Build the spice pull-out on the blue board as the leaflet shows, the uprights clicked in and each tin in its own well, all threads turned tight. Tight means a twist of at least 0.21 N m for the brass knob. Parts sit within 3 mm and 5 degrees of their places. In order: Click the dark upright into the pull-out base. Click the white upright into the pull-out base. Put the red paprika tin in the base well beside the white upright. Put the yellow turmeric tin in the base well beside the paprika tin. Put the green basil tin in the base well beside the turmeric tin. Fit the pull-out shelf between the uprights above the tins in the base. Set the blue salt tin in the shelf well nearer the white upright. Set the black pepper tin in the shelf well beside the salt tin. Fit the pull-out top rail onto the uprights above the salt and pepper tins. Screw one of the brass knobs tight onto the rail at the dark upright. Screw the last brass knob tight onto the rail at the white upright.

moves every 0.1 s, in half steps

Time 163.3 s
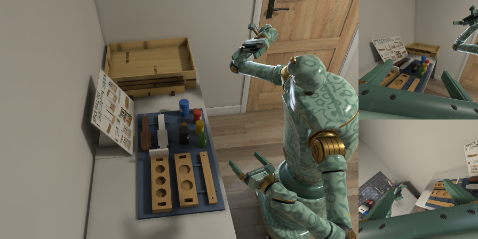C544 R567698548438507422431542559110e574756618 L552735437453507588587516546110e635775378

R502500500
R502496500 L502496500
R502490500e510492510 L504490500e502492500
R504482500e521484517 L504482500e502484500
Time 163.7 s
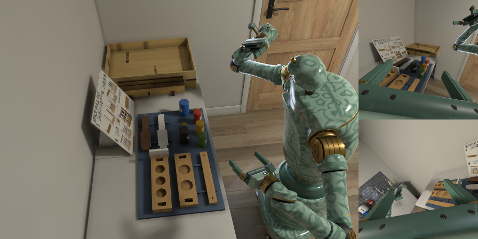C544 R567697548438507422431542559110e574755619 L552733436453507588587516546110e635774378

R506476502e525480517 L504474500e502474500
R504470502500500502500e525474515 L502468500500500502500e504466500
R502464500e528468513 L502462500e504460500
R502456500e528460513 L502456500e504454500
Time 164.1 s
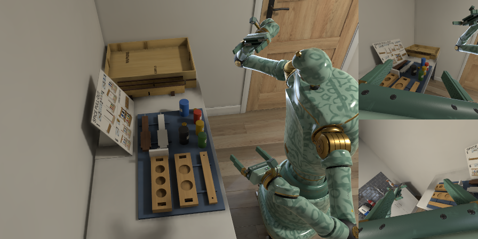C544 R567689548438507422431541559110e580749622 L553726437453506588587517546110e636767377

R504450500e526454511 L504450500e504448498
R502448500e524450511 L502448500e504446496
R500454500e522458509 L500454500e504450498
R502458502e522462507 L500458500e504452498
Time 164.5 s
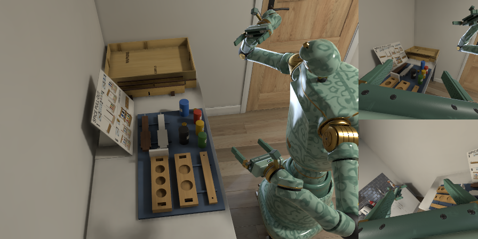C544 R568678548438507422430541559110e585738624 L553715437453506588587517546110e636755377

R502462502e520466505 L502460500e506456500
R502460500e520464505 L502460500e506456500
R500460500e520462505 L500460500e506454500
R500458500e518460505 L500458500e504452500
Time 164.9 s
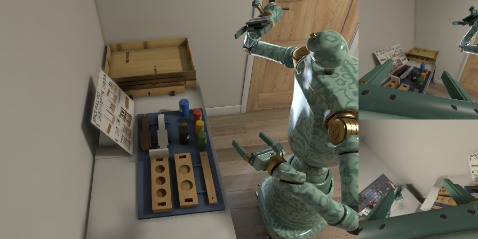C544 R568669548438507422430541559110e590730625 L553706437453506588587517546110e637745377

R502460500e518460505 L500458500e504454500
R502458500e516460505 L500458500e504456500
R500458502e516460503 L502458500e504456500
R500462502e516462503 L502460500e504458502
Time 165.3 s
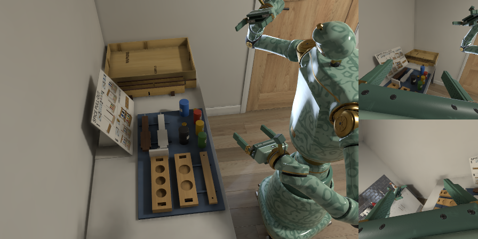C544 R568660548438507422430541559110e593721626 L553697437453506588587517546110e638735377

R502460500e516460503 L500458500e504456500
R500458500e514458503 L500460500e504454500
R500460500e514460503 L500462498e504458500
R500462500e514460503 L500460498e502460502
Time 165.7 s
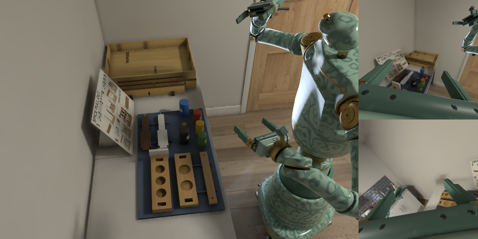C544 R568653548438507422430541559110e596712627 L553690437453506588587517546110e639725377

R500462502e514460503 L500460500e502458502
R500458502e512458502 L502458500e502456500
R502462500e512460502 L502462500e504460502
R502460500e512458502 L500460500e502458502
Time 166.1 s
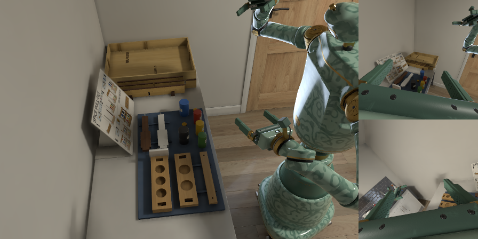C544 R568643548438507422430541559110e599704627 L553680436453506588587517546110e639716378

R500458500e512456502 L500458500e502456502
R500458500e512456502 L500458500e502456502
R500458500e512456504 L500458500e502456502
R500458500e510456504 L500458500e502456500
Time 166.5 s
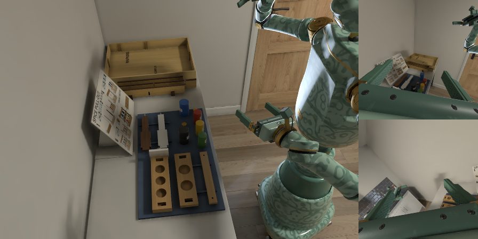C544 R567634548438507422430541559110e602694628 L553671437453506588587517546110e639707378

R500460502e508458502 L500460500e502458500
R500462502e508460502 L500462500e502460502
R500464500e510460502 L500462500e502462502
R500462500e510458502 L500462500e502460502
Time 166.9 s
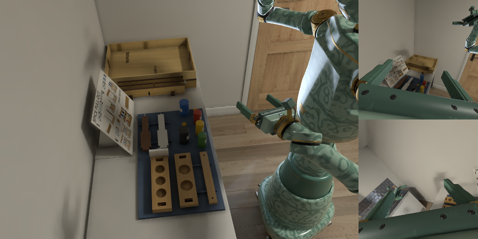C544 R567626548438507422430541559110e604685628 L553662436453506588587517546110e640698378

R500458500e508454504 L500458500e502458502
R500460500e508454504 L500458500e502458500
R500464502e508460504 L500464500500500498500e502462500
R500466502e508462504 L500468500e502464500
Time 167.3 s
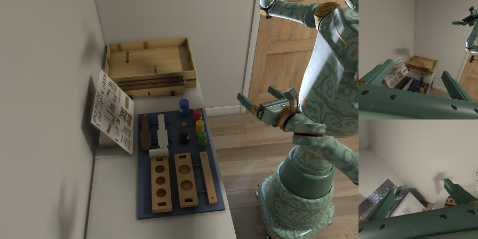C544 R567618548438507422430541559110e606676629 L552655436453507588587517546110e640689378

R500468500500500498500e508464504 L500468500e502466502
R500474500e512468504 L500472500e506466502
R500480500e514476507 L502480500e506472500
R502488500e510484506 L502488500e504484500
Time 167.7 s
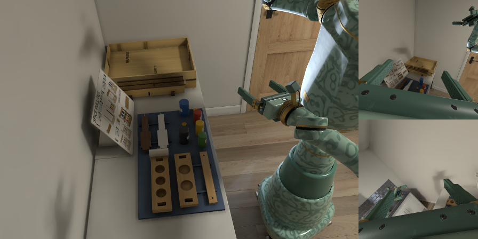C544 R567612548438507422431542559110e608669630 L552649436453507588587516546110e640682379

Re506494506
hold
hold
L500498500
hold
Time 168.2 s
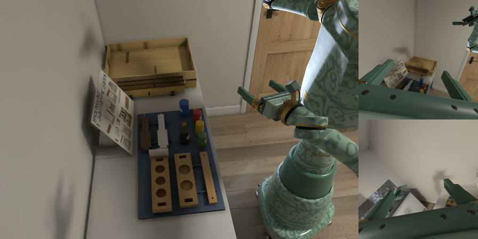C544 R567612548438507422431542559110e609668631 L552649436453507588587516546110e640681379

hold
B502499503
B505497509
B507495515
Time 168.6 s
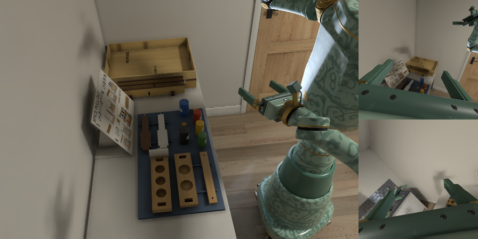C544 R565612547439507421430542558110e606668631 L552649435451507587587516547110e641681379

B510493520
B514491526
B517490532
B519488536
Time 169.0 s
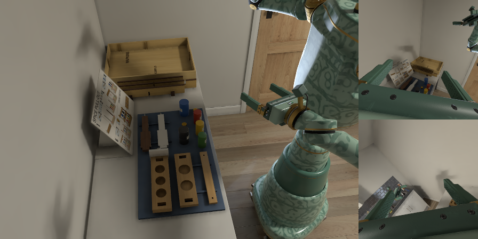C544 R555612542446507416425542551110e591668629 L553649430444507583582516555110e645681381

B522486541
B524486545
B526485549
B528483552
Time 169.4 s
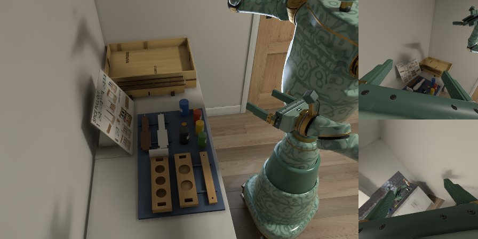C544 R541612532459507409419542540110e565668624 L554649420433507574574516566110e652681385

B530482555
B531482558
B531481559
B532481560
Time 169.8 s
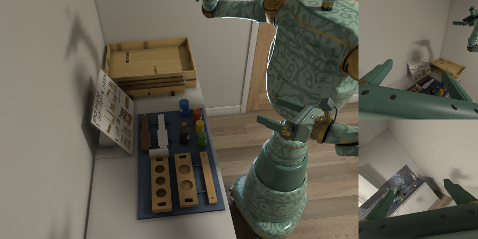C544 R525612517476507403413542525110e533668612 L557649409421507561561516578110e660681392

B533481561
B533481561
B532481560
B532481559
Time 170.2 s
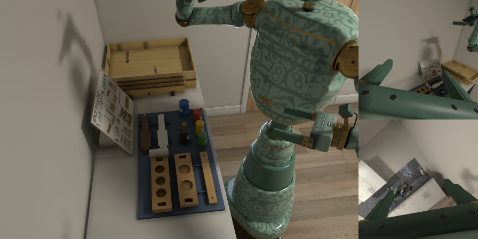C544 R511612498494507400410542509110e502668593 L563649398411507545546516587110e668681400

B531481558
B530482556
B528483552
B526485549
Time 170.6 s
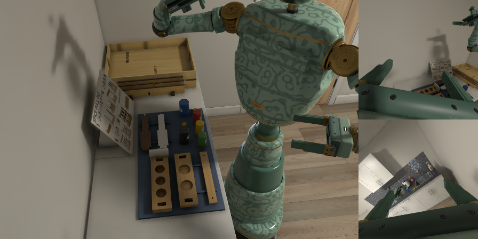C544 R501612479510507401409542494110e476668571 L569649389405507530531516594110e672681409

B524486545
B522486541
B519488536
B517490532
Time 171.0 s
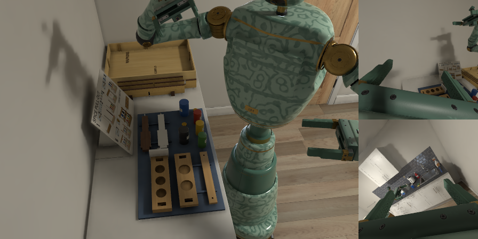C544 R497612465522507403411542483110e460668551 L575649384402507518519516597110e675681416

B514491526
B511493521
B508495515
B504497509
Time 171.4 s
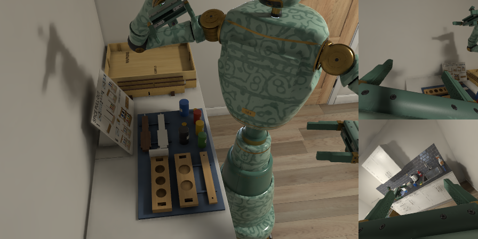C544 R496612458528507404412542478110e453668541 L578649381401507513514516598110e676681419

hold
hold
hold
hold
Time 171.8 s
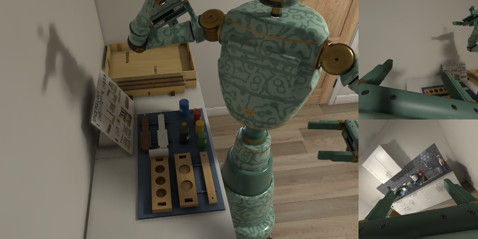C544 R496612458528507404412542477110e452668540 L579649381401507512513516598110e677681420

hold
hold
hold
hold
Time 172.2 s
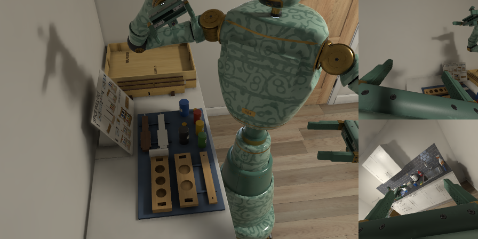C544 R496612458528507404412542477110e452668540 L579649381401507512513516598110e677681420

hold
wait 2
R502502500502498494500
R504508500505494486500e502508504
R506514500507490478500e502514510
